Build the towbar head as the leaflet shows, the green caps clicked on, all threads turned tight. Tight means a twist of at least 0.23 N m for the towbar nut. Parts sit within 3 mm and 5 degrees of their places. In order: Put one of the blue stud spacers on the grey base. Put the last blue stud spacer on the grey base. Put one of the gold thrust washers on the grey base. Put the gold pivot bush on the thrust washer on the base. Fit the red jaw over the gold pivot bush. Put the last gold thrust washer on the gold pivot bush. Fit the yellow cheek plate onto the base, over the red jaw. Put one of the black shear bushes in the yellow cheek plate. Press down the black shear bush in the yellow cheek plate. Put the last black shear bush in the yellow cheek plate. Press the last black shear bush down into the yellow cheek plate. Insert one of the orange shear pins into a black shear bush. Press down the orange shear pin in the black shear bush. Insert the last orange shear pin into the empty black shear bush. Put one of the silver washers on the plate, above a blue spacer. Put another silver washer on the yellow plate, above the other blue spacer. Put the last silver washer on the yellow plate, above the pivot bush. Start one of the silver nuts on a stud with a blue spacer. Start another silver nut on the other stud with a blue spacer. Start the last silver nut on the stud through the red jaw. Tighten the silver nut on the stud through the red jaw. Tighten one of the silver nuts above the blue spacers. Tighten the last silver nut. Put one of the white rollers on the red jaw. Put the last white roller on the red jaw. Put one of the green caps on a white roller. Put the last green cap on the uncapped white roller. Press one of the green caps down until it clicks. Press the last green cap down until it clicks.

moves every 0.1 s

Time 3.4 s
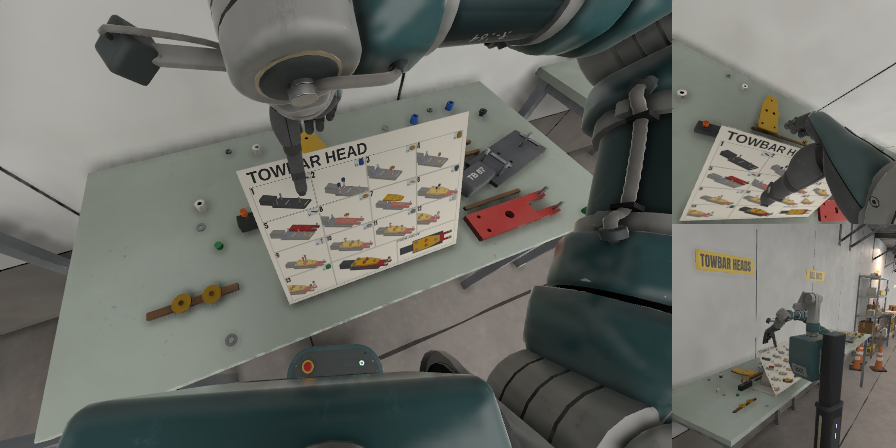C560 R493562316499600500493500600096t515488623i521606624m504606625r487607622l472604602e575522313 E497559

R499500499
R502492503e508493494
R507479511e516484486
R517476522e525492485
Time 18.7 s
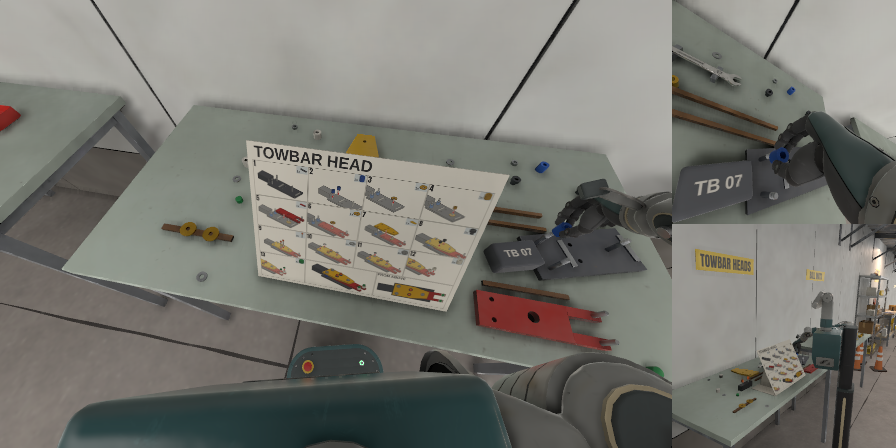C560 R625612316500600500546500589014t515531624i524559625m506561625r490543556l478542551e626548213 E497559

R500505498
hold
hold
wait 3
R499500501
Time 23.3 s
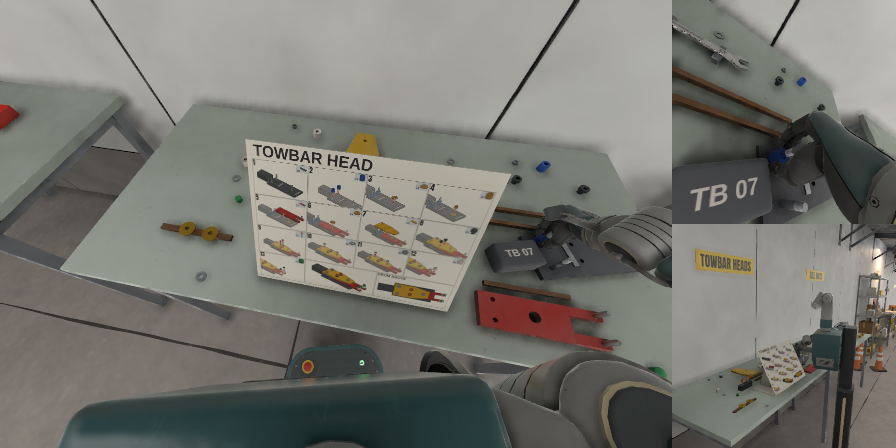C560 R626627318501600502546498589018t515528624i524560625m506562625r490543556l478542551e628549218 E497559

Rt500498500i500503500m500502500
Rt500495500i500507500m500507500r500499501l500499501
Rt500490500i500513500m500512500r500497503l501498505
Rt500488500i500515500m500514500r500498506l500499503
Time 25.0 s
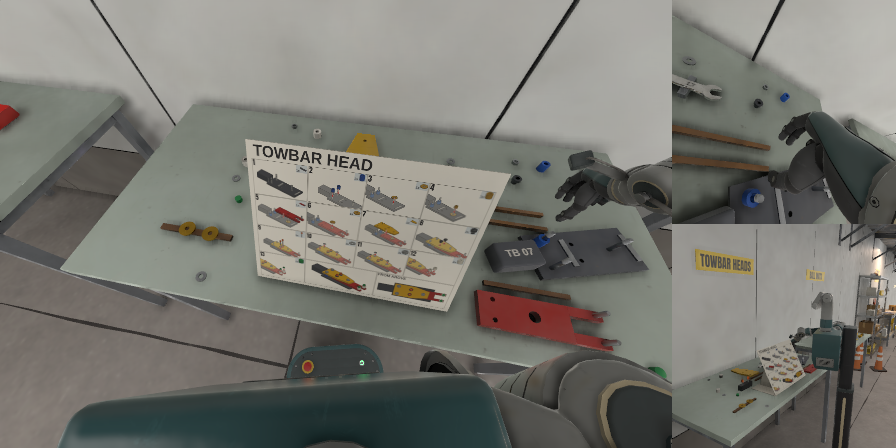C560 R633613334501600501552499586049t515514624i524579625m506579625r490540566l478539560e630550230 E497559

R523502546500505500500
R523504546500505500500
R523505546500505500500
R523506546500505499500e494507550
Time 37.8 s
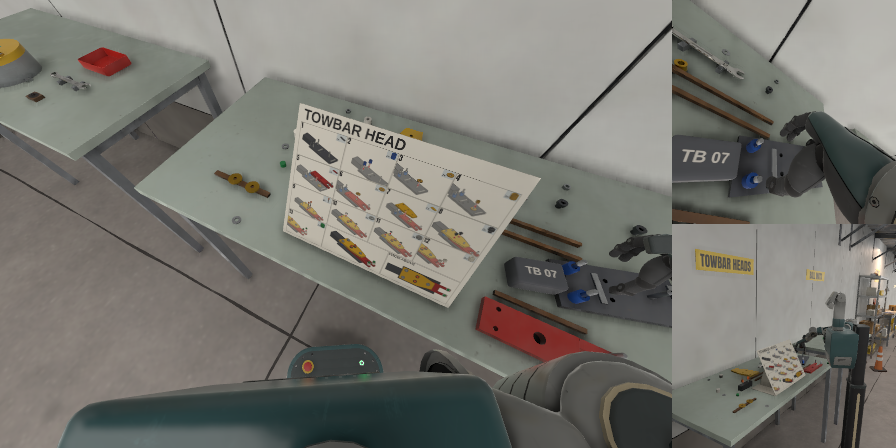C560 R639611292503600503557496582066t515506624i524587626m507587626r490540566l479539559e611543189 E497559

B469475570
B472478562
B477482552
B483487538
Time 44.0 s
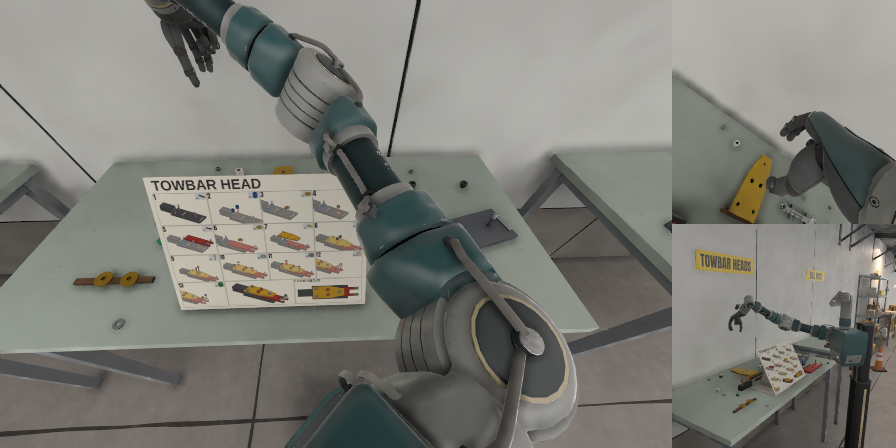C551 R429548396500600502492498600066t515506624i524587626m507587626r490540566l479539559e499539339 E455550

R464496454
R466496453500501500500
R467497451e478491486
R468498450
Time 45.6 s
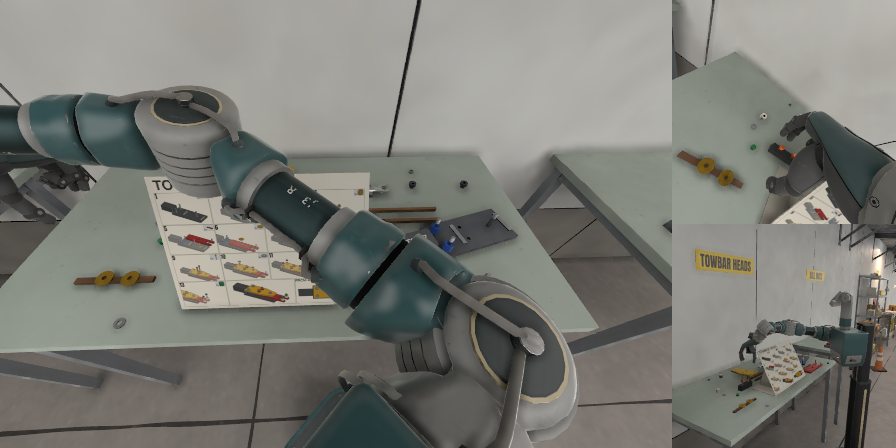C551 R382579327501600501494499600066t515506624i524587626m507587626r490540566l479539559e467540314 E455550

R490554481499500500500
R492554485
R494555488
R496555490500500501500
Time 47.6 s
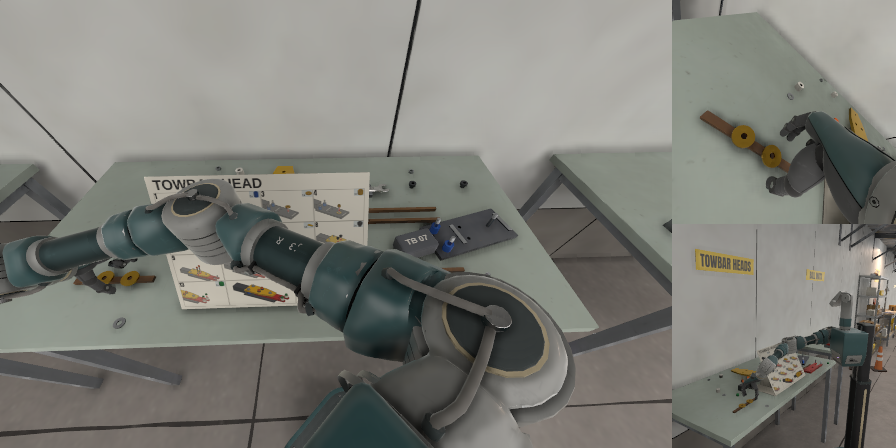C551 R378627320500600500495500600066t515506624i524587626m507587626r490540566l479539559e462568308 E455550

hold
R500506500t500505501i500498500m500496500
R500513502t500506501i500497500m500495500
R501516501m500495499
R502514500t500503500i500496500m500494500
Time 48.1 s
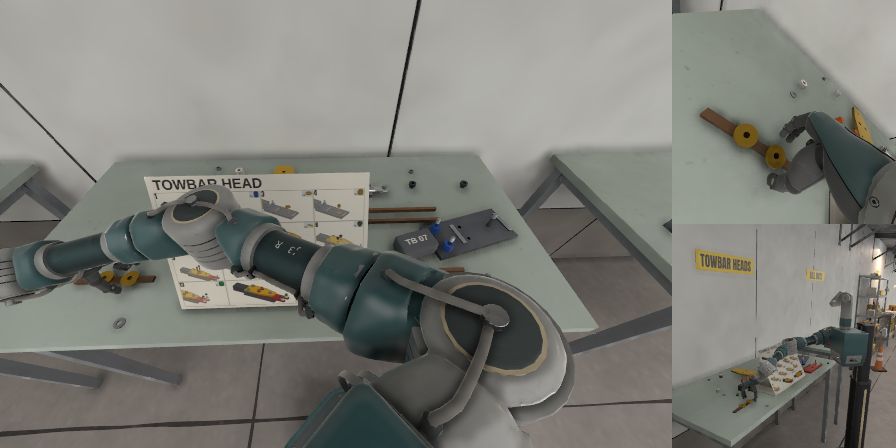C551 R378632321500600500495500600058t515511625i524585626m507583626r490540566l479539559e462570307 E455550

R501509499t500502500i500496500m500495500
R501505499t500502500i500496500m500495500
Rt500503500i500496500m500495500
Ri500495500m500495500
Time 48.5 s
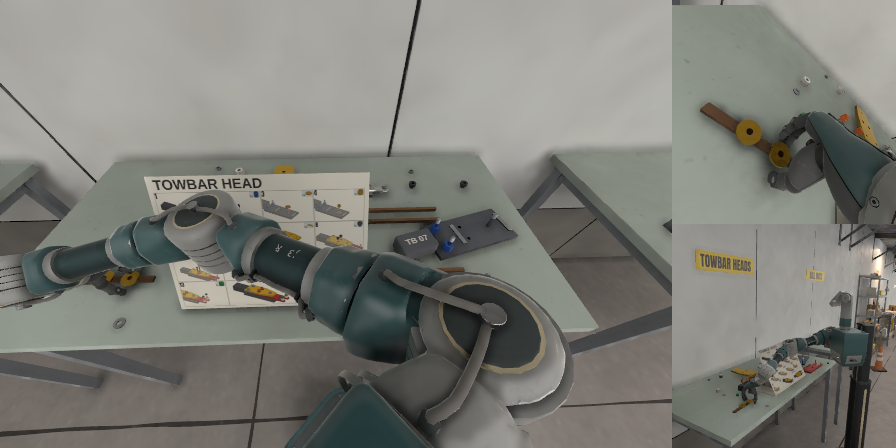C551 R378634321500600500495500600050t515514625i524580626m507577625r490540566l479539559e462571306 E455550

Rt500504500i500495500m500495500
Rt500504500i500494500m500495500
Rt500504500i500494500m500495500
Rt500505500i500494500m500495500
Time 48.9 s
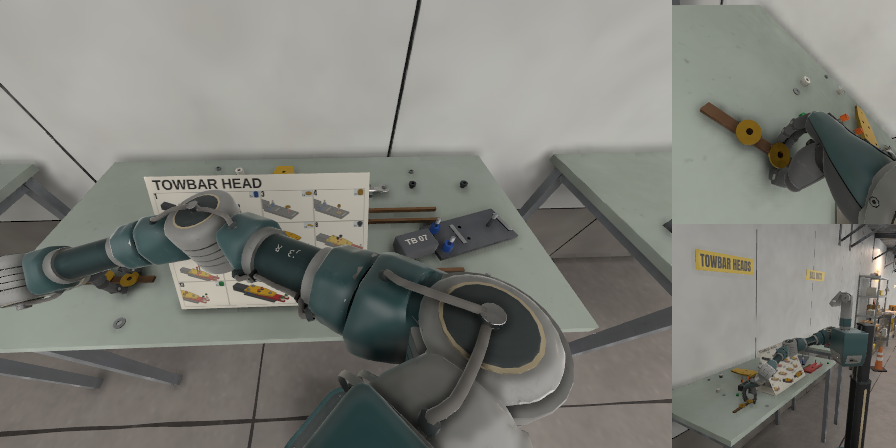C551 R378634321500600500495500600039t515518625i524573626m507571626r490540566l479539559e462571306 E455550

Rt500505500i500494500m500494500
Rt500506500i500494500m500497500
Rt500501499i500493499m500500499
R501498499t501507499i500497499m500497499
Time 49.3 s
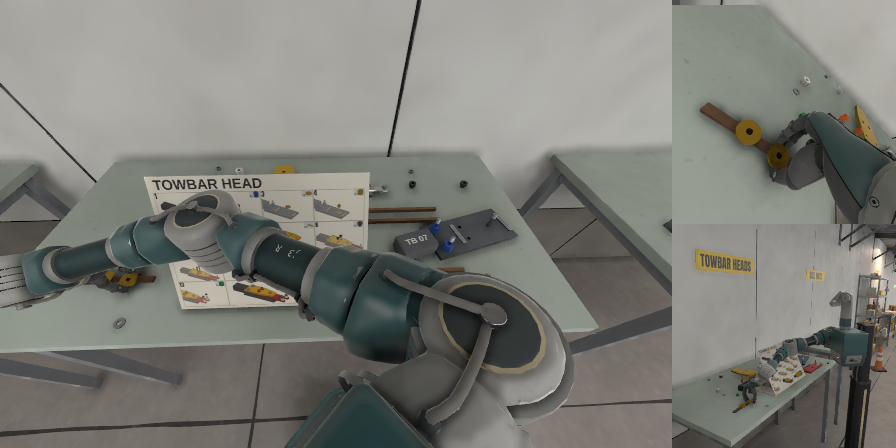C551 R378634321500600500495500600033t515520625i524568626m507568626r490540566l479539559e462571306 E455550

R501494499t501514497i499495498m499494498r500500497l500501498
R500480500t502517497m499493498l501500497
R501465500t501515497i499494498r500500497l501501497
R501452501i499492498r500500497l501501498
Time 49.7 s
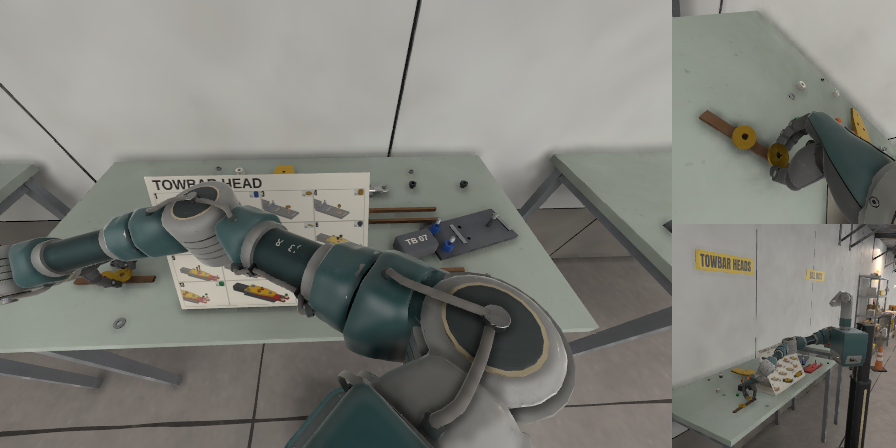C551 R378627321500600500495500600030t515522625i524569625m506567625r490540563l479539557e462567308 E455550

R502446501r500500497l501501498
R503442503r500500497l500500498
R505443505
R506443508500501500500t501516496i499491498m500492497r500501497l500500498e504475505
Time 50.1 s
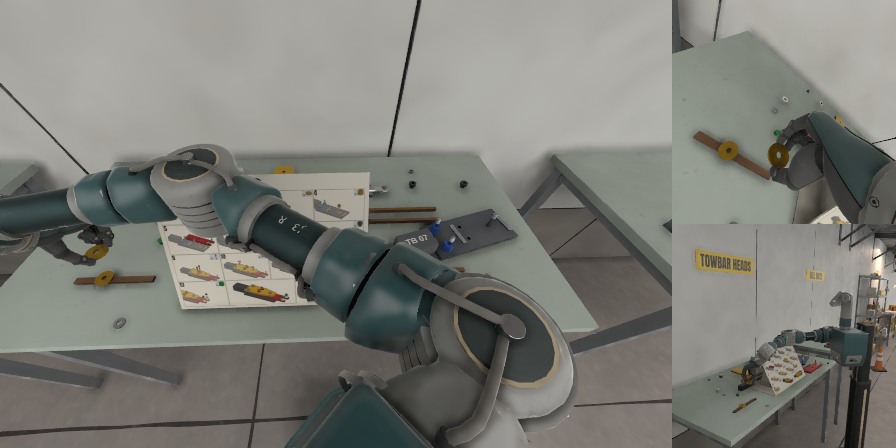C551 R379604322500600500495500600030t515522625i524568625m506567625r490540560l479540554e464555312 E455550

R507444510t501517496i499490498l500501498
R510446514t501518496m500491497r500501497l500501498e507469505
R512447517r500501498e509464505
R515449521l500501499
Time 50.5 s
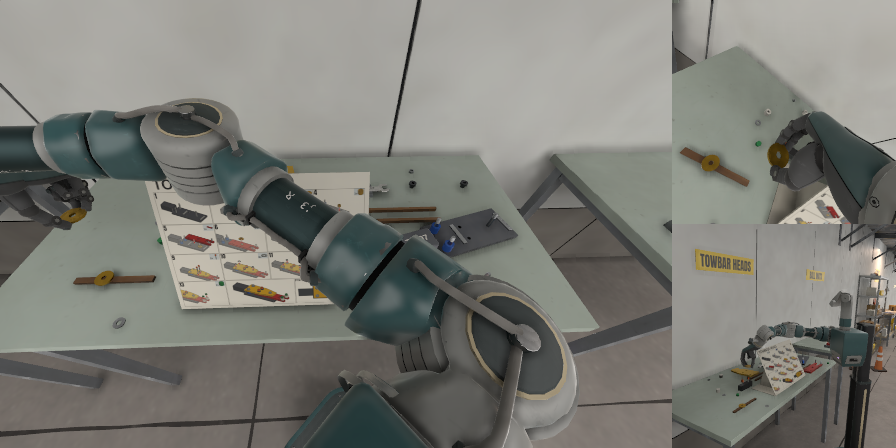C551 R383581328500600500496500600030t515522624i524568626m506566625r490541557l478541552e467541314 E455550

R517452524r500501499l500501499
R520456528
R522460532
R524465535r499501499
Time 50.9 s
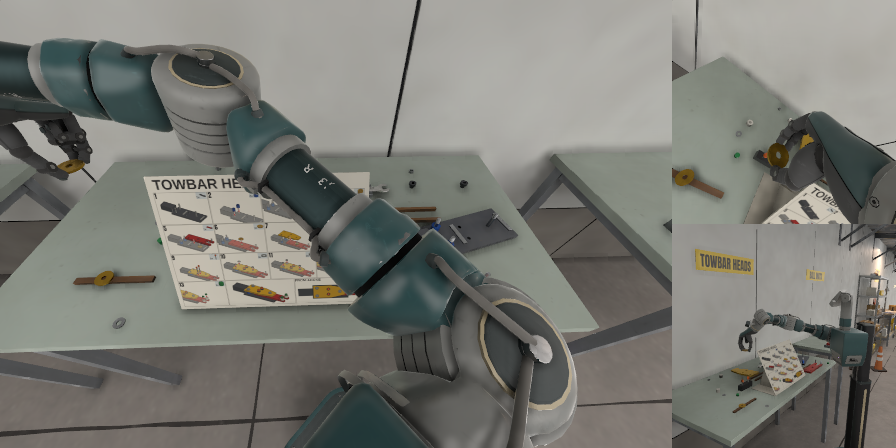C551 R391562340500600500496500600030t515522624i524568626m506566625r490542556l478542551e474531319 E455550

R526470538500501500500
R528476541
R530483543
R531488545
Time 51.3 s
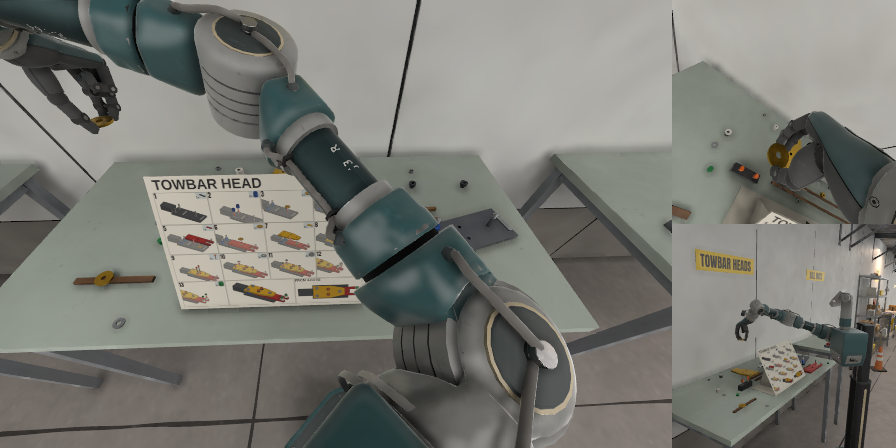C551 R402551358500600500497500600030t515522624i524568626m506566625r489543556l478542551e484527326 E455550

R531493545
R531497545
R531499545
R531501546
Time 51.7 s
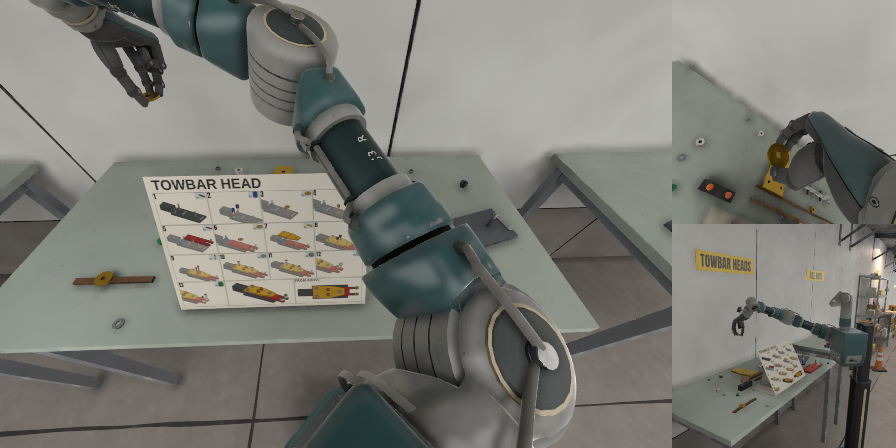C551 R415550378500600500497500600030t515522624i524568626m506566625r489543556l478542551e494527332 E455550

R531502545
R531503545
R532503545500501500500
R533503543
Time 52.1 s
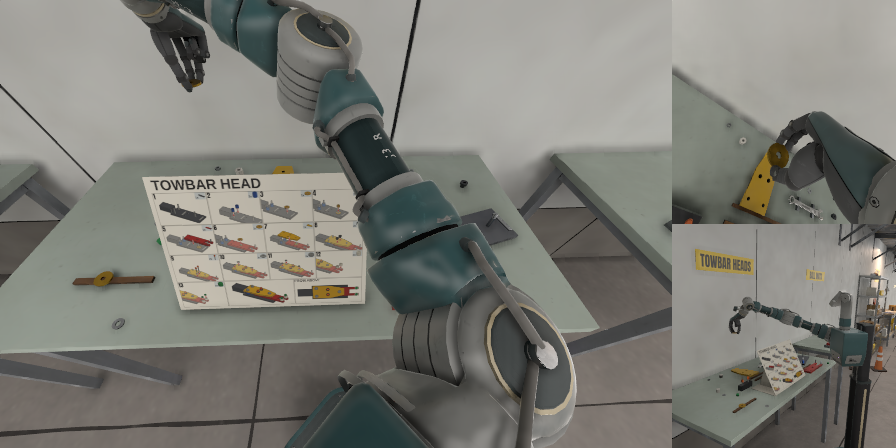C551 R428551398500600500497500600030t515522624i524568626m506566625r489543556l478542551e500529336 E455550

R536502540
R542502534
R548503527
R553503516
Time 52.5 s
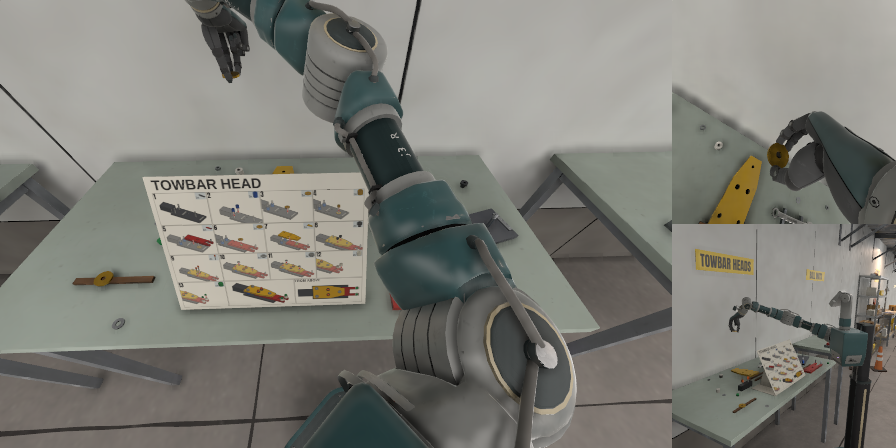C551 R445552414500600500498500600030t515522624i524568626m506566625r489543556l478542551e510531340 E455550

R555502507
R556502498e556513511
R555503491
R554503485500501500500
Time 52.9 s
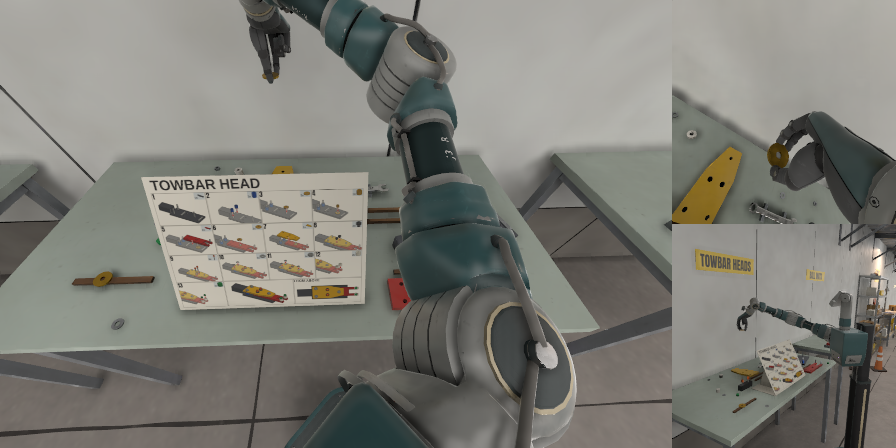C551 R468554415500600500498500600030t515522624i524568626m506566625r489543556l478542551e534535345 E455550

R553502480
R552502476
R551502474
R550501472i498490497
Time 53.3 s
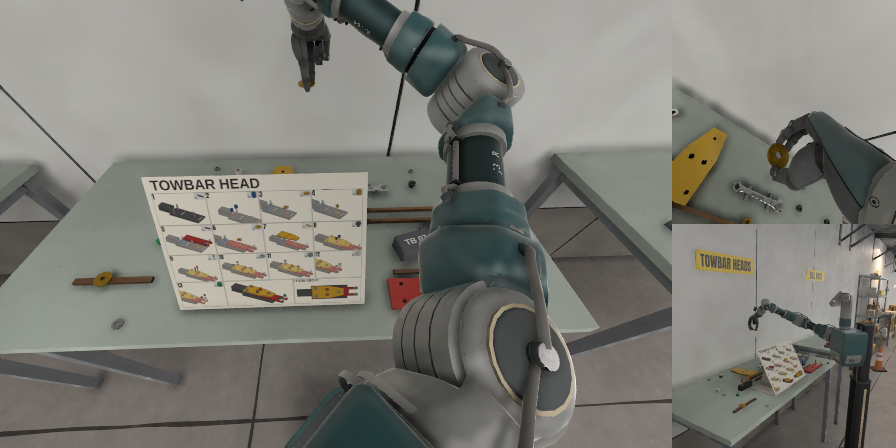C551 R490556406500600501499499600030t515522624i524568626m506566625r489543556l478542551e558540342 E455550

R548501471
R547502469
R547503468
R547503468
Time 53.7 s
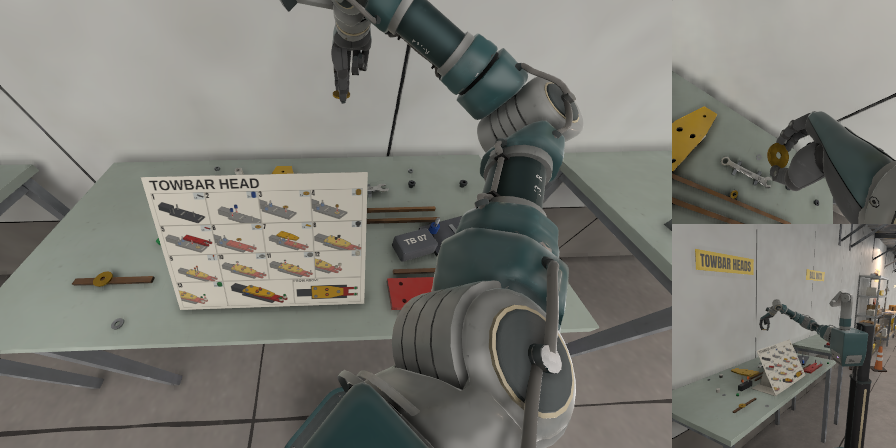C551 R511557394500600501499499600030t515522625i524568625m506566625r489543556l478542551e577547335 E455550

R547504468
R547507468
R547509468499501500500
R546512468
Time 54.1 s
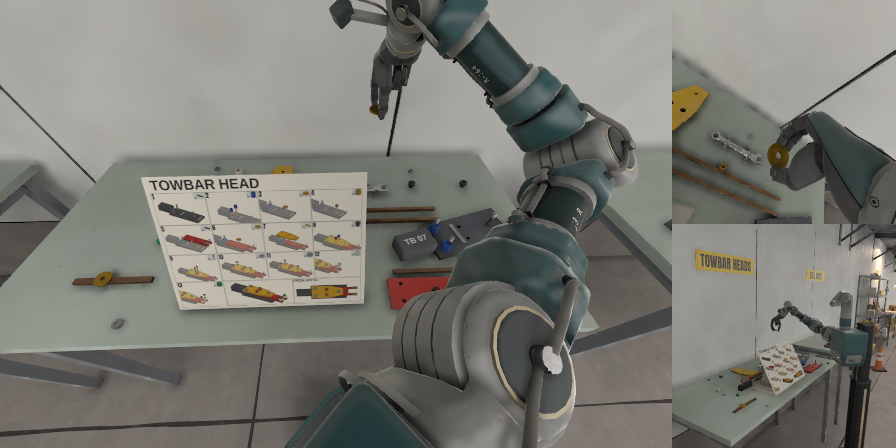C551 R531560382499600501499499600030t515522625i524568625m506566625r489543556l478542551e593555322 E455550

R545515469
R544519470e529527457
R542523471e525530455
R539529473
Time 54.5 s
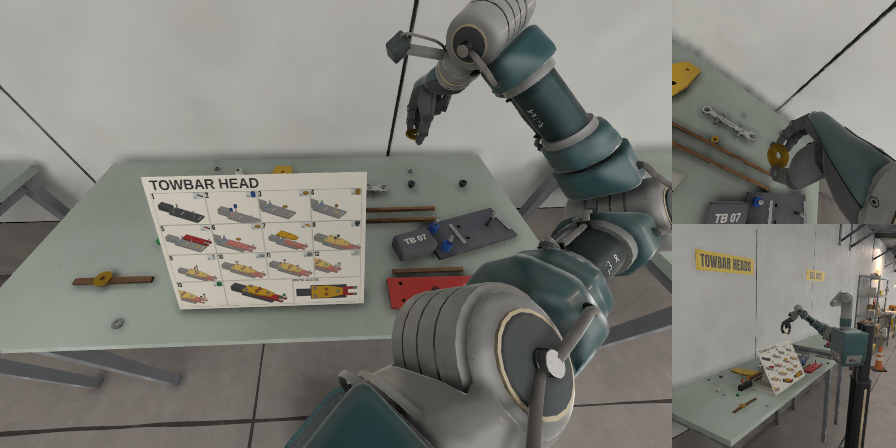C551 R549568370499600500499500600030t515522625i524568625m506566625r489543556l478542551e606566304 E455550

R535535475
R528542480e514524448
R520546485e508522454
R511542491e503516467
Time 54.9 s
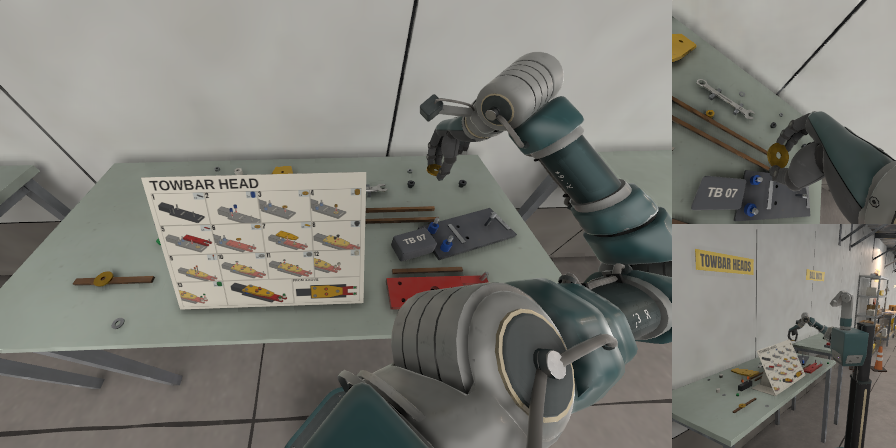C551 R562586362499600500499500600030t515522625i524568625m506566625r489543556l478542551e612577283 E455550

R505533496e502509478
R501519499e500504490
hold
hold
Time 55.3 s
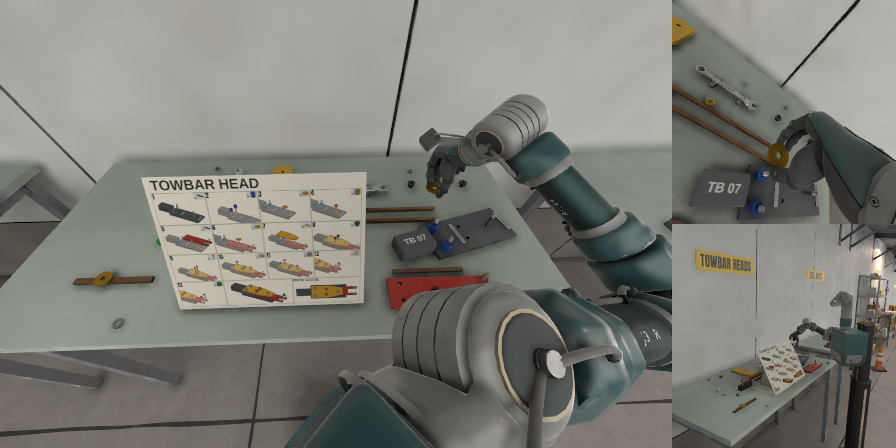C551 R563595361500600500499500600030t515522625i524568625m506566625r489543556l478542551e613579277 E455550

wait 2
R498499499
hold
R498500499t500518496
R498500500
hold
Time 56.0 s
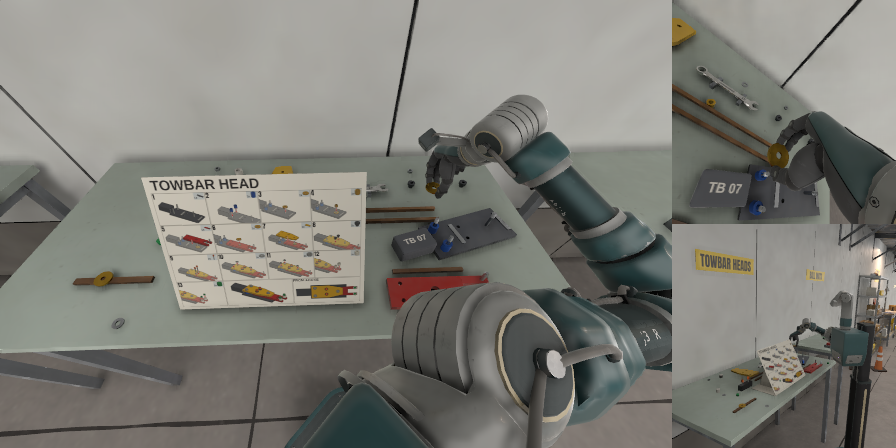C551 R563595361499600500499500600030t514522624i524568625m506566625r489543556l478542551e613579277 E455550

hold
B500500499
B501494492
B503484478
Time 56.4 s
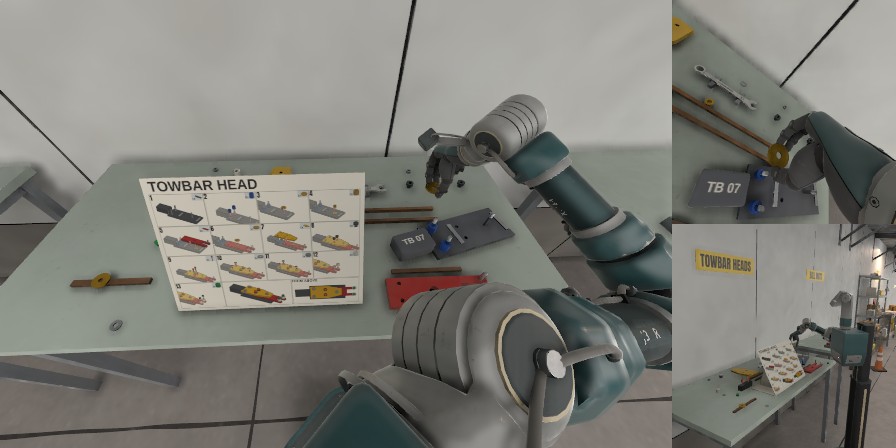C551 R563595361500600500499500600030t513522624i524568625m506566625r489543556l478542551e613579278 E455550

B504472463
B504464452
B504460447
B504460447
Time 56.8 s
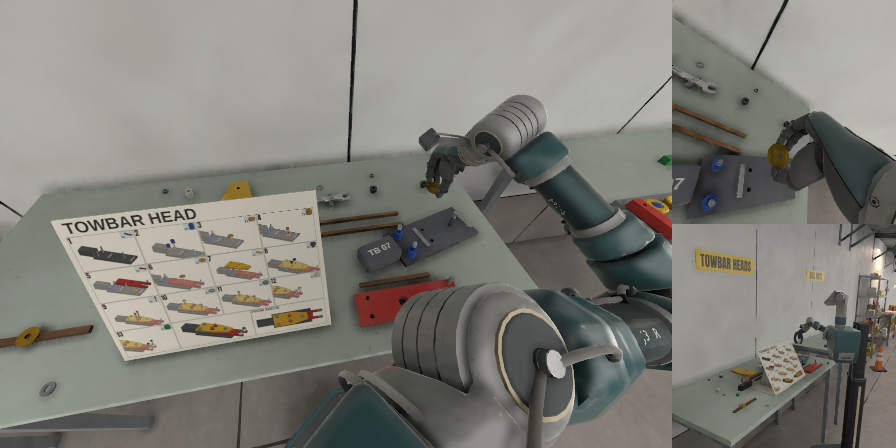C551 R563596361499600500500500600030t513522624i524568625m506566625r489543556l478542551e610579277 E455550

B504465453
B503473464
B502484478
R497498497500500499500t503518496
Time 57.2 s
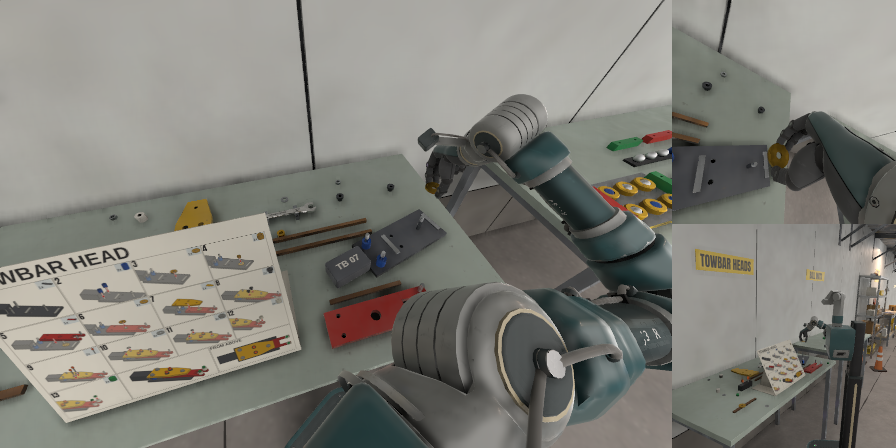C551 R562595360499600500499500600030t513522624i524568625m506566625r489543556l478542551e611579277 E455550

hold
hold
hold
hold
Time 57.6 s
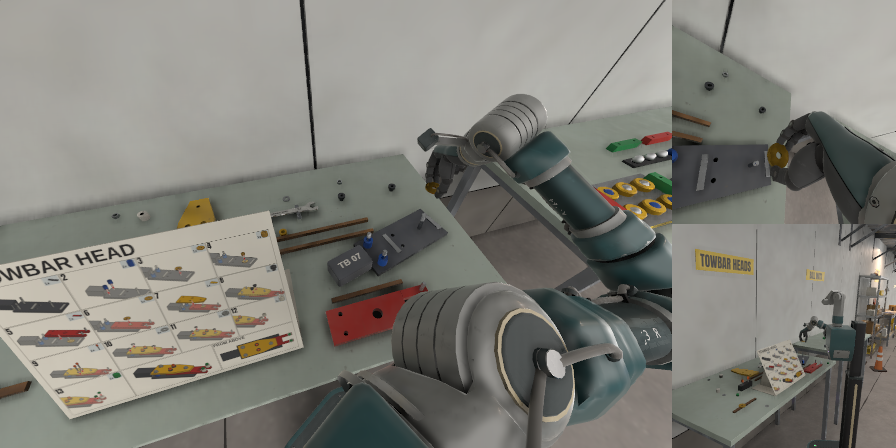C551 R563595361500600500500500600030t515522625i524568625m506565625r489543556l478542551e613579278 E455550

hold
hold
hold
R498513500
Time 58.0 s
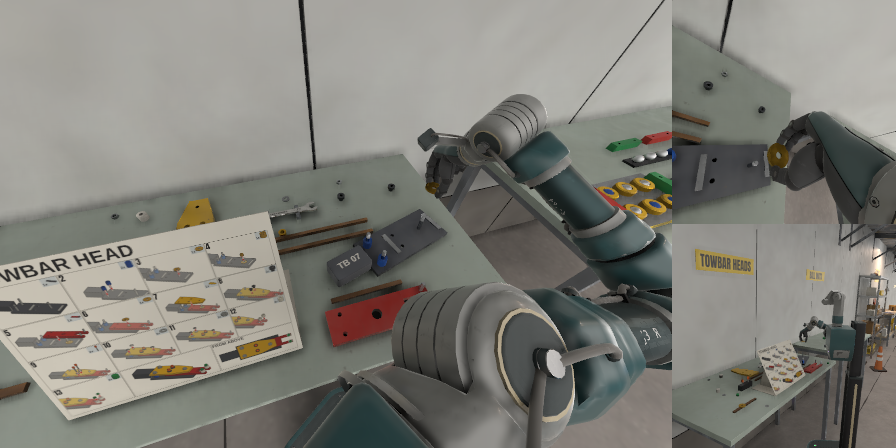C551 R563596361500600500500500600030t515522625i524568625m506565625r489543556l478542551e613579277 E455550

R498528500e500506490
R499540500e499509486
R499543500e499509486
R499538499500501500500e500506488
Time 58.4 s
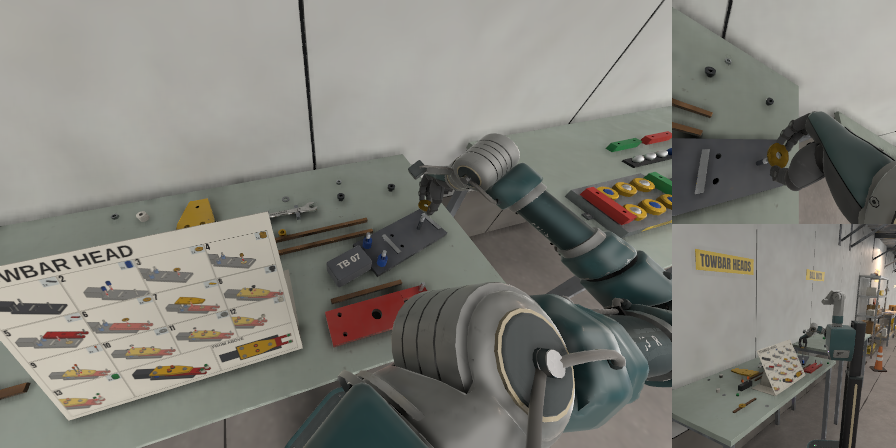C551 R562612361500600500500500600030t515522625i524568625m506565625r489543556l478542551e612582273 E455550

R499529499e502499492
R499515499e503491497
R499505499e503489500
Re502494500
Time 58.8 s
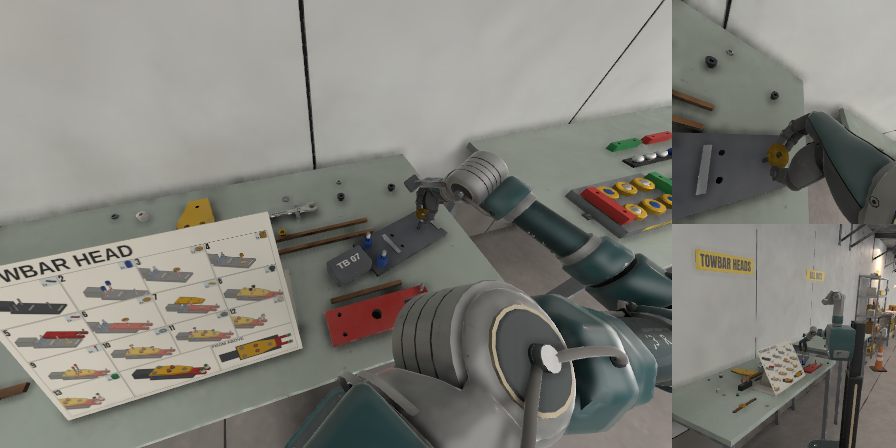C551 R562618361500600499500501600030t515522625i524568625m506565625r489543556l478542551e613579271 E455550

hold
hold
R502503501501500499500
R504505502502500498500
R503505502
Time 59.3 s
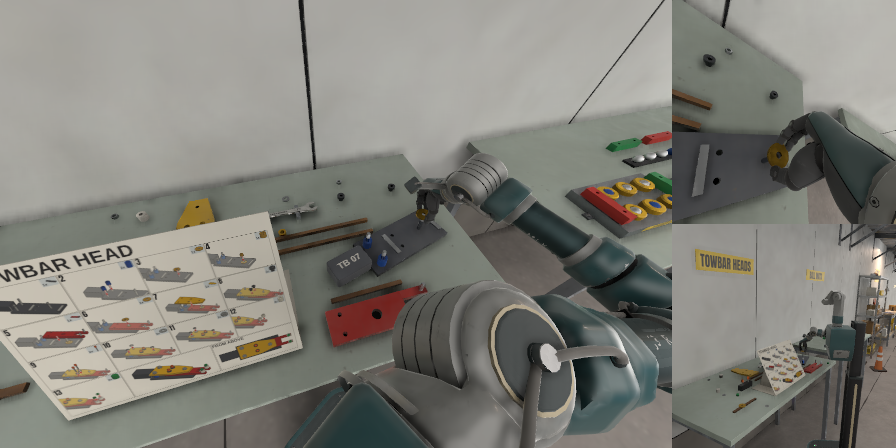C551 R563619362501600501500499600030t515522625i524568625m506565625r489543556l478542551e614579270 E455550

R501504501
R499503500
hold
R498502499
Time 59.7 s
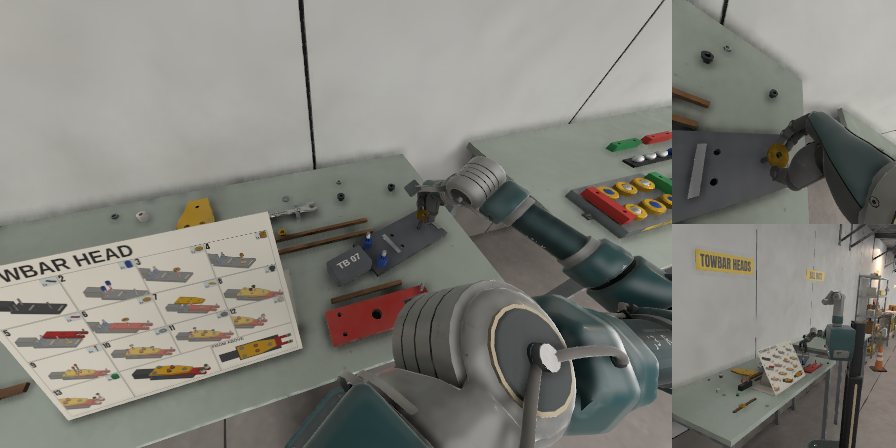C551 R564621362502600501500499600030t515522625i524568625m506565625r489543556l478542551e614579270 E455550

R499504499
R499508500t501518496e501494502
R499512500e503488502
R499515499
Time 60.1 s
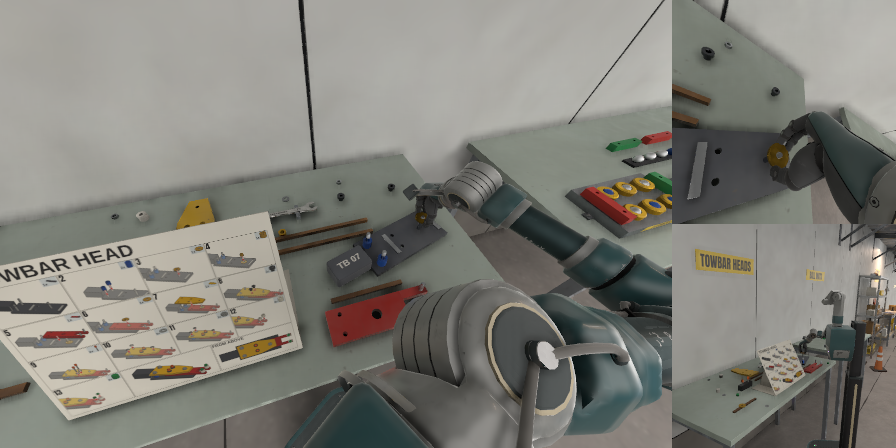C551 R564624362502600501500499600030t514522625i524568625m506565625r489543556l478542551e614577270 E455550

R499516499
R499515500
R499514500
R499510500
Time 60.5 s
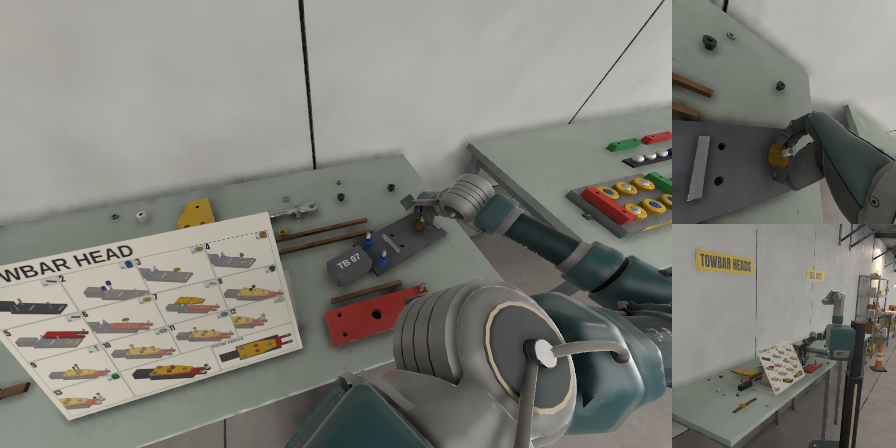C551 R564631362502600501500499600030t514522625i524568625m506565625r489543556l478542551e614577270 E455550

R499505499e501495502
Re502491503
Re502490504
R499500500
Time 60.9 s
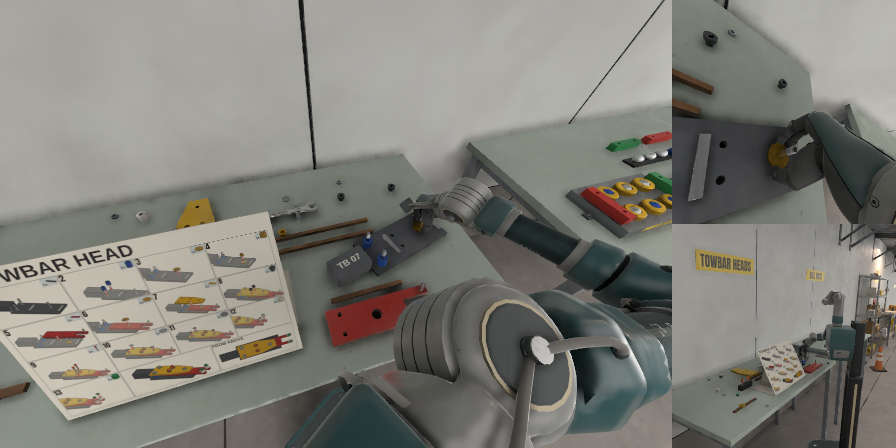C551 R564632362502600501501499600030t514522625i524568625m506565625r489543556l478542551e615574271 E455550

hold
hold
hold
Rt500509498i499495499m500496498
Rt500499500i500499500m500499500
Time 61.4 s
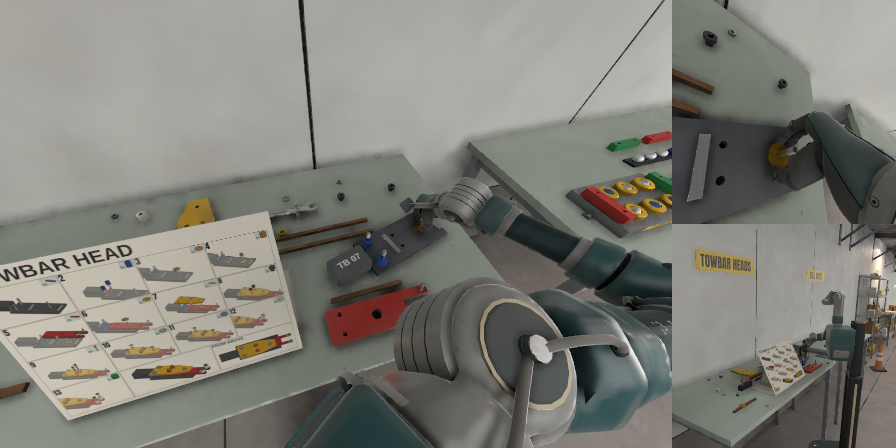C551 R564632362502600501500499600030t514521625i523568625m506566625r489543556l478542551e615573271 E455550

Ri500501500m500501500
Rt500499500i500502500m500502500
Rt500499500i500503500m500503500
Rt500498500i500503500m500503500
